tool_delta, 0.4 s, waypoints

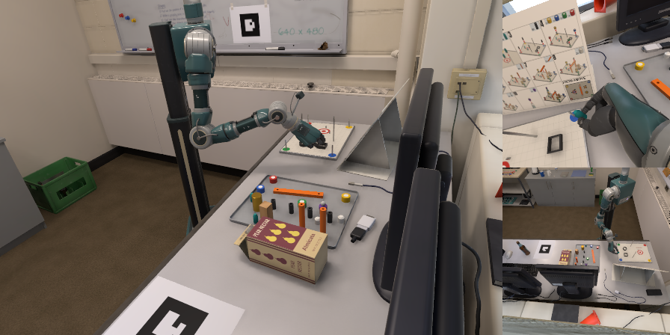R 223 578 1205, 49 68 55, 58 22 -78, 2, tips 16 34 124, 16 57 125, 7 45 63, -10 43 56, -22 42 51. Base. Camera 1420, -5 49 87, 99 10 0

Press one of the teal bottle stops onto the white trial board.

R461432554521521487498t501511497i502490496m500500500r500500500l500500500 B500500500
